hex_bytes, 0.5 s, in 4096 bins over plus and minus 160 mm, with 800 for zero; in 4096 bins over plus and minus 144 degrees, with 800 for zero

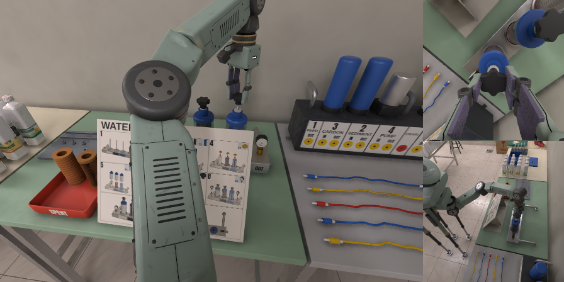R 86 262 578, 0 100 0, -62 0 78, 36. Base. Camera 543, 0 61 79, 100 0 0

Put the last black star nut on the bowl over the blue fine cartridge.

80780B85C800800800C6D800800800
